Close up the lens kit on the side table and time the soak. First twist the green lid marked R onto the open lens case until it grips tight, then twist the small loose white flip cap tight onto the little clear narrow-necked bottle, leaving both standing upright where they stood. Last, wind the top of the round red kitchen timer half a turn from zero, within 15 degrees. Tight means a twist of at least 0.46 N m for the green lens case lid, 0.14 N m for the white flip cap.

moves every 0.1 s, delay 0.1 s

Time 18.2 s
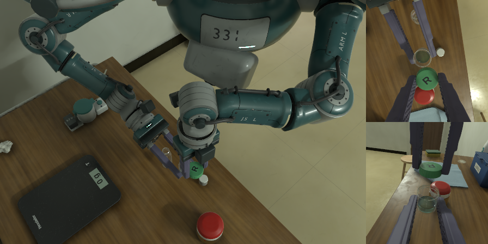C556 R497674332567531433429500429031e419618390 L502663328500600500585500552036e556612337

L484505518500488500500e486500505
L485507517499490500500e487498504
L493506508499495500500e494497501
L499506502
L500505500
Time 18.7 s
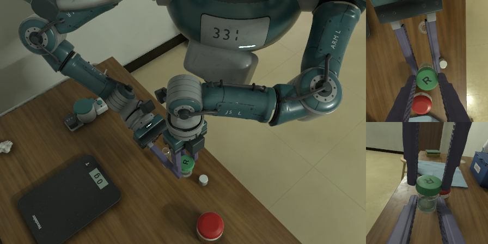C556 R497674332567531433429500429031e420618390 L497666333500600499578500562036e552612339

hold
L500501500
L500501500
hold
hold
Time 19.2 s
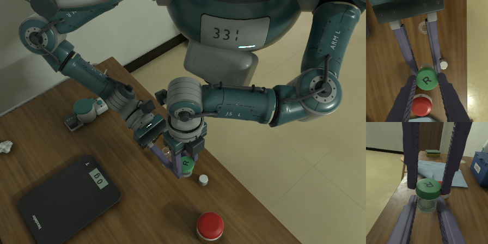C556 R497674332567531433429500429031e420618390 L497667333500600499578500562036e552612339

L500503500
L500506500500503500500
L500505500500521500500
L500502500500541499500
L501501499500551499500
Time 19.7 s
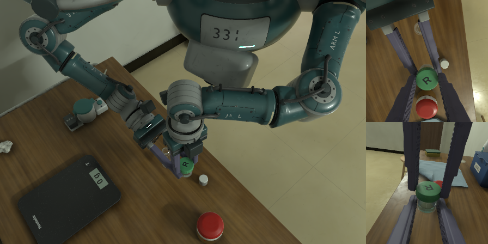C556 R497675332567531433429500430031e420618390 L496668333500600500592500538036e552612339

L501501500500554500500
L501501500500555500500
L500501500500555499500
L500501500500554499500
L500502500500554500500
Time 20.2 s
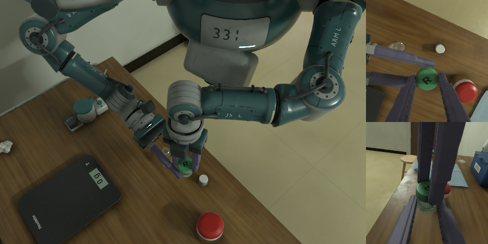C556 R497674332567531433429500430031e420618390 L496668333500600500584500445036e552609338

L501502500500554500500
L501501500500554500500
L500501500499554500500
L500502500499554500500
L500502500500554499500
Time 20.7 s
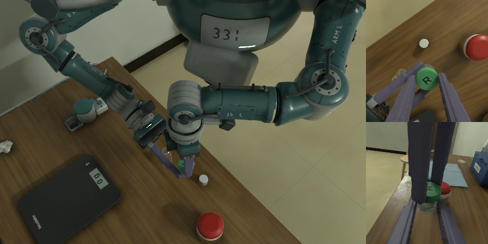C556 R497674332567531433429500429031e420618390 L496669333500600500513500401036e552608337

L500502500500555499500
L500502500500554500500
L500502500500554500500
L500502500500554500500
L500501500499555500500
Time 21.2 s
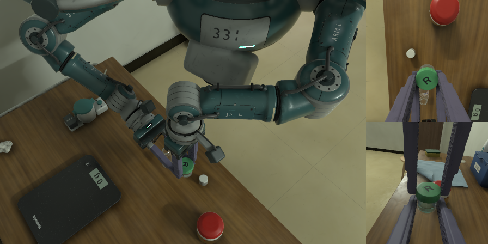C556 R497675332567531433429500430031e420618390 L496669333500600500426500433036e552606337

L500502500499554500500
L500502500500554500500
L500502500500552500500
L501502500500540500500
L501502500500527500500
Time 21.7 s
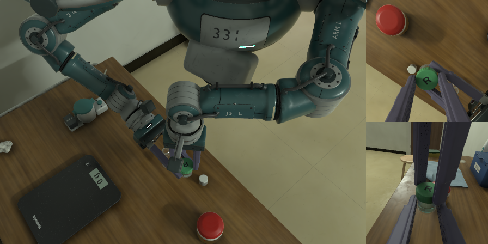C556 R497674332567531433429500430031e420618390 L496669333500600500402500519036e552604336

L500501500500521500500
L500501500500519500500
L500502500500519500500
L501502500500519500500
L501501500500519500500
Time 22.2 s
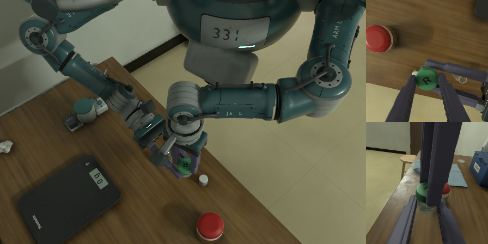C556 R497675332566532432429500430031e420619390 L496669333500600500417500555036e552604336

L501501500500518499500
L501501501500513499500
hold
hold
hold
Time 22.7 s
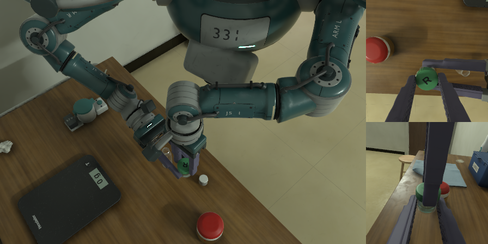C556 R497674332566531431428500431031e420619390 L496669333500600500426500567036e552603336

L500500500500500500500
hold
hold
hold
L500501500500501500513
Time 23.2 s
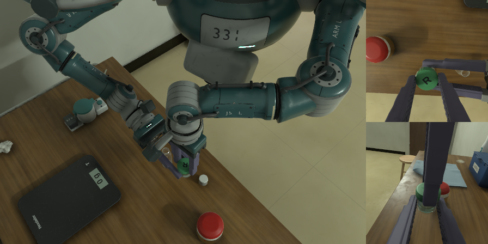C556 R497674332566531432428500430031e420618390 L496669333500600500425500566036e552603336

hold
hold
L500500500
hold
hold
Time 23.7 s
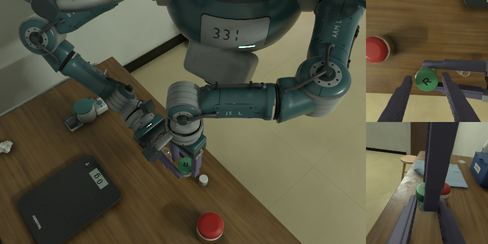C556 R498674332567531433429500429031e420618390 L496669333500600500426500567049e552604336

L500495500499502501500
L500483499497501504500
L500478499497499506500
L501487500498496504500
R499500500500503500500 L501499501500494501500
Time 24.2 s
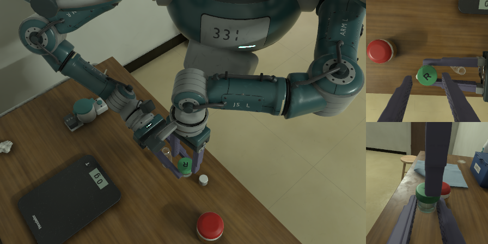C556 R498674332567531433429500429031e420618390 L496662333494600496425498566049e555601335

R496500500500509500500 L501504501501493500500
R490502500501516500500 L502505500501492500500
R480505500501522500500 L503506500501490500500
R469506499500525501500 L503506501501490500500
R462506498500526501500 L502505501501491500500
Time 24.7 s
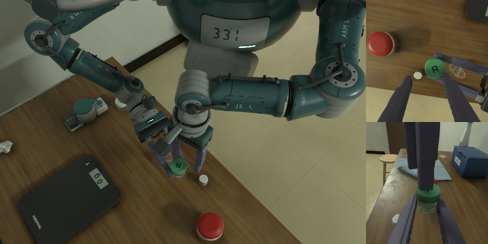C556 R489676332544532416411500454031e421622394 L497665333494600497416497554049e556603335

R458506500500526500500 L502505501501491500500
R455506506500526500500 L502506501501490500500
R455505514500526500500 L503506501500490500500
R456503523500526501500 L503505501500491500500
R457502531500527501500 L502505501501491500500
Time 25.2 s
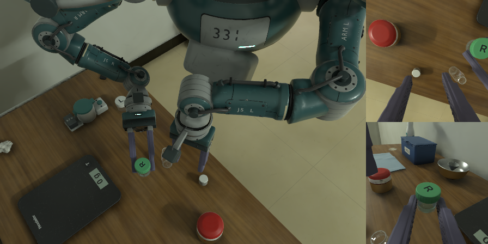C556 R469678335506533406400500493031e422624398 L498668334495600497408497540049e557604335

R458501537499527500500 L502505501501491500500
R461505538499527500500e507510511 L502505501501491500497
R467516533499526500500 L503505501501491500497
R476526523499524500500 L503505500500490500497
R486534514500520500500 L503506500500490499500
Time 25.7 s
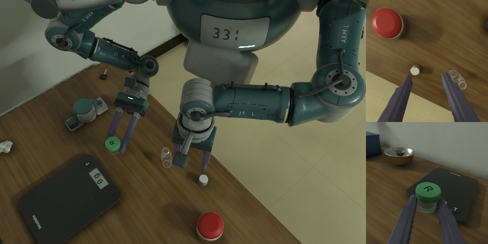C556 R449683353463532413408499539031e425629405 L500670334495600498403496524048e558606335

R493534506500514500500 L502506501501491499500
R497528501 L502505501501491500500
R499520500 L502505501500491500500
R500511501 L502505501500491500500
R501505500501500499519 L502505501501491500500
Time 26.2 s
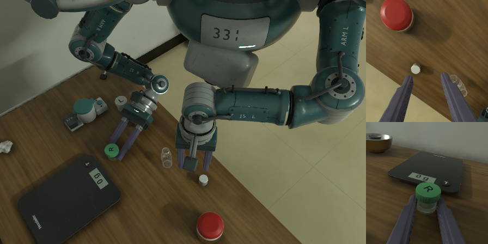C556 R446697355449531420415499553031e436640406 L501673335496600498400497507046e559608335

L502505500501490500500
L502506500500490500500
L502506501500491500500
L503505501501491500500
L503505501501490500500
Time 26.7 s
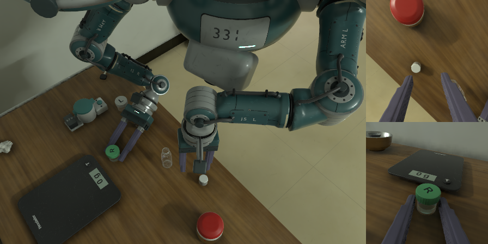C556 R446697355449532420415500553042e436640406 L502676335497600498401496490046e559611336

L503505500500490500500
L502505501500491500500
L502505501501491500500
L502506501501491499500
R501498502 L502506501500491499500
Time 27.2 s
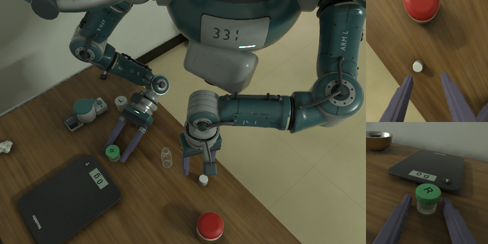C556 R446697355449532420415500553050e436640406 L503679335497600499404497473046e560613336

R503491507 L502505501500491500500
R507482511500499500500 L503505501501491500497
R512472512500496500500e491490516 L503505501501490500500
R517469508501491500500e488486518 L502505501500490500500e501501500
R521475501501483501500 L502505501500491500500
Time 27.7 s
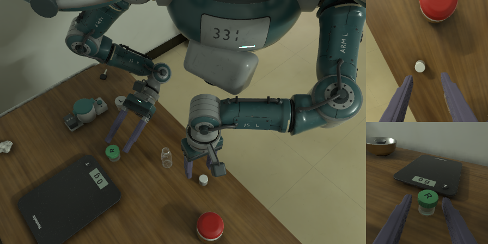C556 R450689359452533418414500550050e434637409 L505681336498600499410498457046e561615337

R523485495500478501500 L502505500500491499500
R521493494501476500500 L503506500501490499500
R519497495501475500497 L502505501501490500500
R518499495501475500500 L502505501500491500500
R520500496502475500500 L502505501500491500500
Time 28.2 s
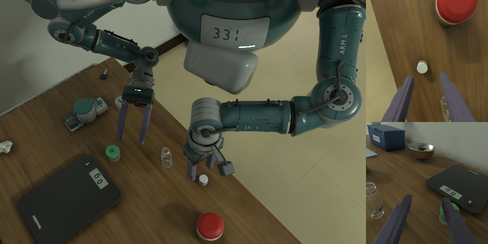C556 R460683358488535407401498512050e426628410 L506684336498600500419498442043e562616338

R520500497502475499500 L503506501500491500500
R520500497502476499500 L503505500501491500500
R518501498502476500500 L502505501501491499500
R520502498502475500500 L502505501500490499500
R522503499502475500500 L502505501500490500500
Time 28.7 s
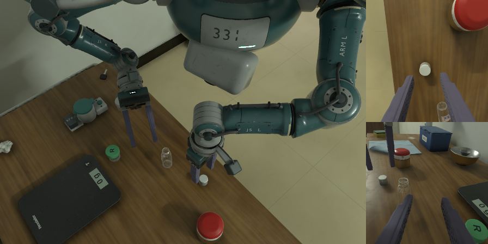C556 R471683356529538412405499469047e419619407 L507687337499600500430500429043e563619339

R522504499501478500500 L503505500500491500500
R518506499501482500500 L502504500500493500500
R512506499501488500500 L501503501500496500500
R506503499501494500500
hold
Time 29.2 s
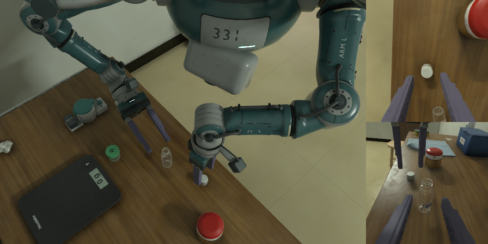C556 R480686356555540426420500440047e417615403 L508689337499600500439499421043e563620339

hold
hold
R507509491 L500514500500500499500
R513518482499500499500 L500526500
R513517482 L500525500500500499500
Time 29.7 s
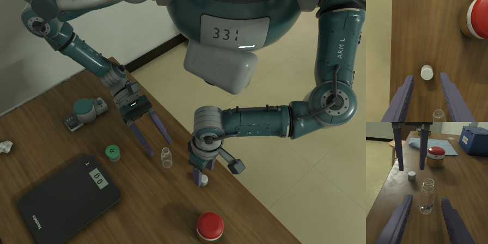C556 R482688353555540427420500440047e418617403 L508693337500600500439500421043e563621340

R508510488 L500516500
R503505494 L500508500
hold
hold
R499500500500500500460 L500500500500500500460
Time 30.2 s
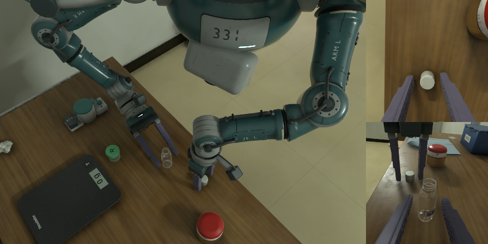C556 R485692349555539426420500440047e421623400 L508699337500600500439500421043e561625342

R499500500500500500460 L500500500500500500460
R500500500500500500460 L500500500500500500460
hold
L500500500500500500463
R500500500500500500463
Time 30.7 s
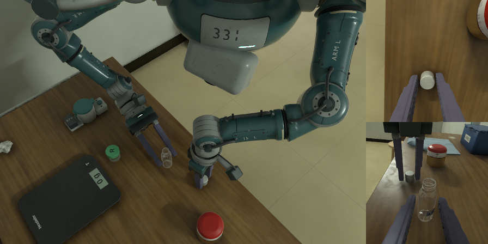C556 R485692349555539426420500440033e421623400 L508699337500600500439500421024e561625342

hold
hold
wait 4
R500497500 L500490500500488500500
R500494501 L500479500500475500500
R500491500 L499470500500463500500
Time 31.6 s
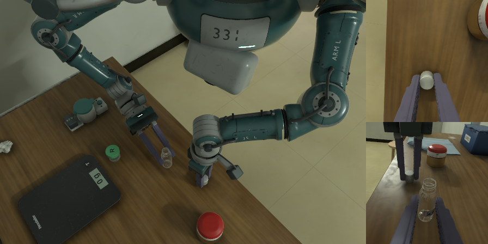C556 R485692349555539426420500440026e421622400 L508696337500600500448500415021e562624342

R500490500 L499465500500455499500e502491494
R501489498 L498464498500451499500
R502490497 L497469496500451500500
R504492493500498500500 L496479496500451500500
R506495489500495500500 L496488496500451500500
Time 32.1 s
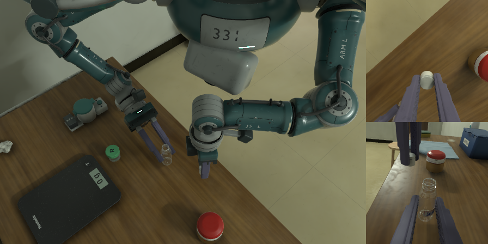C556 R485687348555539426420500440026e419620401 L507681336500600500519500402021e563621340

R508498485500493500500 L496492496500450500500
R510500482500492500500 L496493495500450500500
R512502481500492500500 L495493495500451500500
R511503482500492500500 L494494494500452500500e493501503
R511503482500492500500 L494494494500451500500e494496500
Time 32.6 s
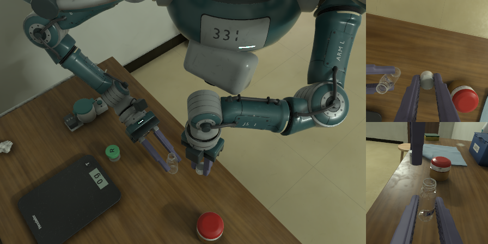C556 R491686340565539434429500430026e420621395 L505675334500600500592500460021e559623342

R511503481500492500500 L494494493499450500500e494496500
R511503481500492500500 L494494494499450500500e495495499
R510502482500492501500 L495495495500452500500e494496499
R508502486501493501500 L496496495500461501500e496496499
R506502489501495500500 L497497496500472501500e498494497
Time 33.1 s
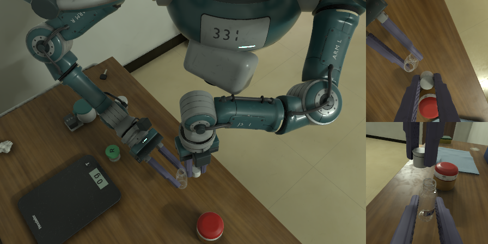C556 R496687331573538443439500421026e423622386 L502673331501600500593499538021e556621342

L498498498500485500500
R501500498 L499499500500494500500
hold
hold
L491504498500498500500
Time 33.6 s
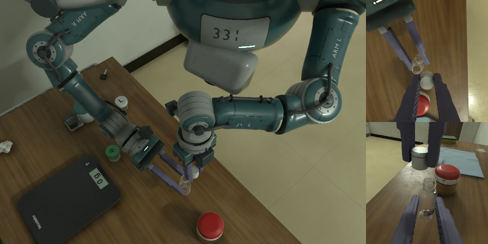C556 R498688328575539447442501418026e424622382 L501672330500600500579500561021e555620341

L482507497500495500500
L485508498
L494506499
L499505500
L500505500
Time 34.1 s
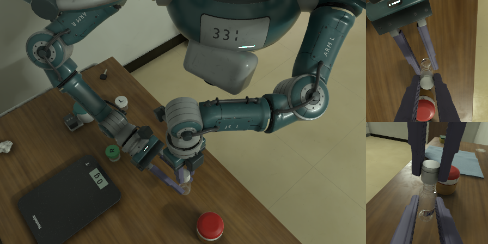C556 R497688328575539447442501418026e424622382 L496674329500600500576500565021e550619343

hold
hold
hold
L500501500
L500505500
L500507500500503500500
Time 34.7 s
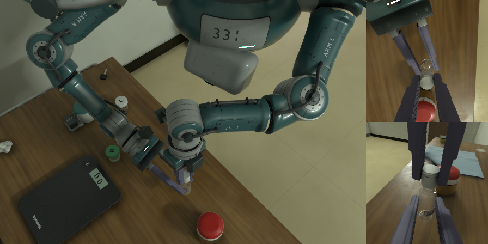C556 R498688328575539447442500418026e424622382 L496676329500600500576500565021e550620343

L500503500500521500500
L500499500500541500500
L500499499500552500500
L500500500500554500500
L500501500500554500500
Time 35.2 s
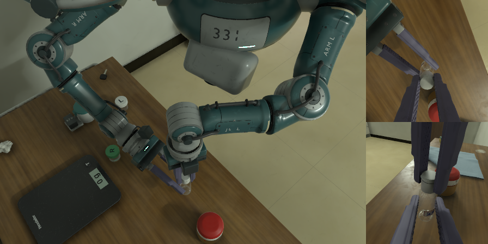C556 R498688328575539447442500419026e424622382 L496678329500600500599500512021e550618342

L500502500499554500500
L500503500499553500500
L501503499500554499500
L501503499500554499500
L501503499499554500500
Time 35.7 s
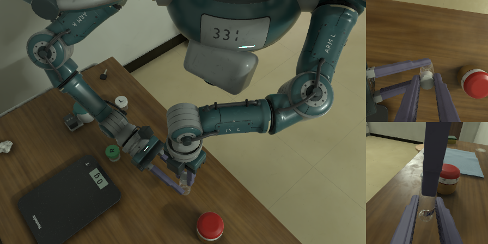C556 R497688328575539447442500419026e424622382 L496678329500600501573501432021e550616341

L501502500499554500500
L501502500499554500500
L500502499499553500500
L500502499499554500500
L501502499499554500500
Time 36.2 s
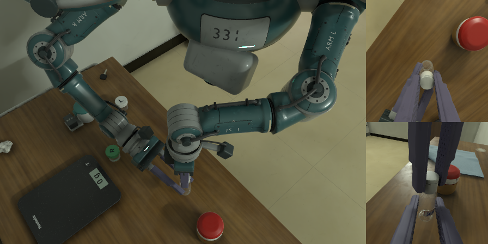C556 R498688328575539447442500419026e424622382 L496678329500600500476500403021e550613340

L501503500499554500500
L501503500499553500500
L500502500499553499500
L500502499500553499500
L500503499500551500500
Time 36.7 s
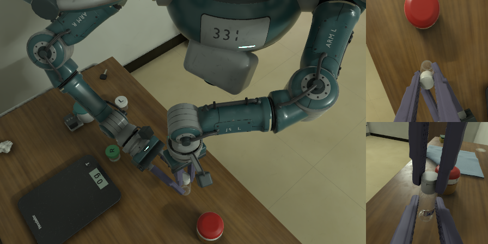C556 R498688328575539447442500419026e424622382 L496679329500600500406500465021e550611339

L501503499499540500500
L501502500499527500500
L501502500500520500500
L500502500500518500500
L500502499500517500500
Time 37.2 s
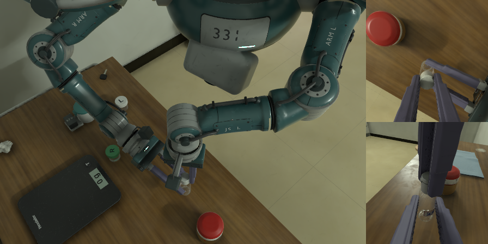C556 R498688328575539447442500419026e424622382 L496679329500600500402500520021e550610339

L500502500500520500500
L500502500499532500500
L500502500499545500500
L500502499500552500500
L501501499500551500500
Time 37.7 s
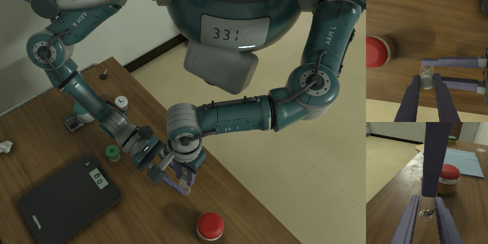C556 R498688328575539447442500419026e424622382 L496679329500600500431500573021e550609338

L501501500500532500500
hold
hold
hold
L500502499500500500511
hold
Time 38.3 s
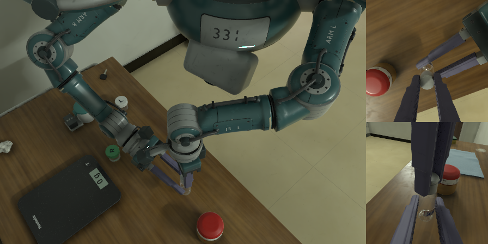C556 R498688328575539447442501419026e424622382 L496679329500600500464500593021e550609338

hold
L500501500
hold
hold
L500499500499488500500
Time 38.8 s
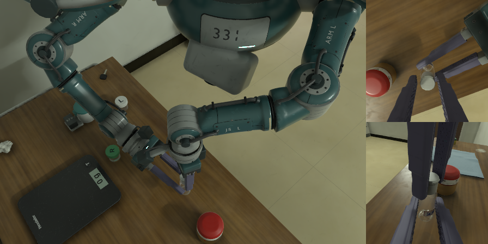C556 R498688328575539447442500418026e424622382 L496679329500600500464500593032e550609338

L500499500499467500500
L500500500500452500500
L500500500500447500500
L500500500500446500500e501502501
L500500500500445500500
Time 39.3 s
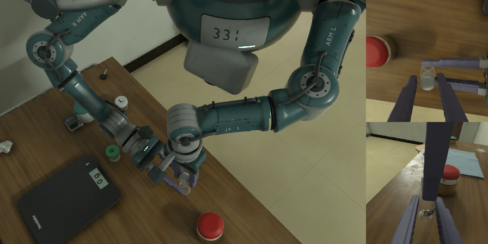C556 R497688328575539447442500418026e424622382 L496679329500600500408500539032e550611339

L500500500500446500500
L500500500500445500500
L500500500500446500500
L500500500500445500500
L500500500500446500500e500503501
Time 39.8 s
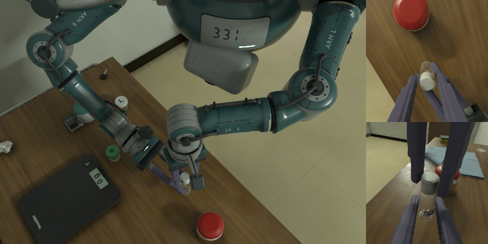C556 R498688328575539447442501418026e424622382 L496679329500600500416500446032e550614340

L500500500500445500500
L501500500500446500500
L500500501500446500500
L500500500500445500500
L500500500500445500500
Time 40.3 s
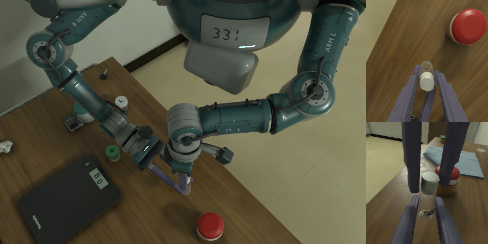C556 R498688328575539447442501418026e424622382 L496679329500600500499500400032e551616341

L500500500500458500500
L500500500500479500500
hold
L500500500
L500500500500501500468
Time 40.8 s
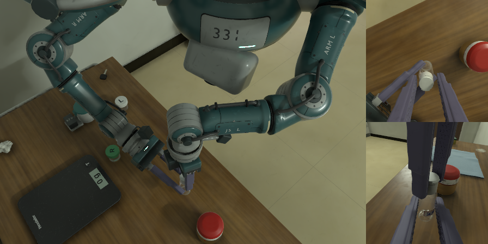C556 R498688328575539447442500418026e424622382 L496679329500600500537500407032e550618342

hold
hold
hold
hold
hold
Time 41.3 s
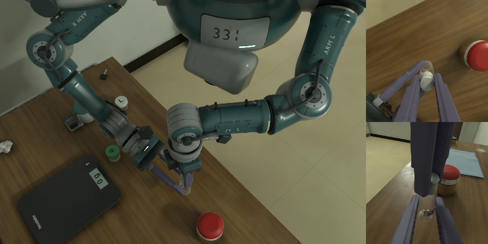C556 R498688328575539447442501419026e424622382 L496679329500600500536500407021e550618342

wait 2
L500500500500520500500
L500500500500541500500
L500500500500551500500e499490495
L500501500500551499500
L500500499500551500500
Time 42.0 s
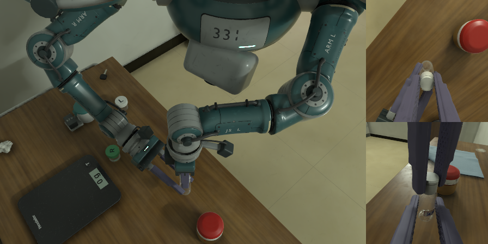C556 R498688328575539447442501419026e424622382 L496679329500600500481500402021e550615340

L500500500500552500500
L501500500499551500500
L500500500499551500500
L500501500500552499500
L500501500500551499500
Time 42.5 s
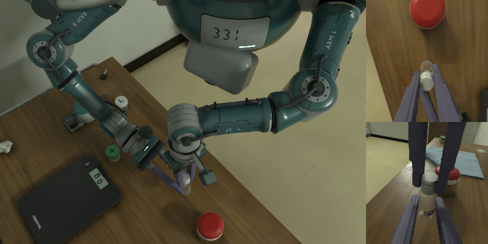C556 R498688328575539447442500418026e424622382 L496679329499600500414500449021e551613339

R500500500500499501500 L500500500500552500500
L501500499499549500500
R500500500 L501500499499539500500
L500500500500526499500
L500500500500520499500
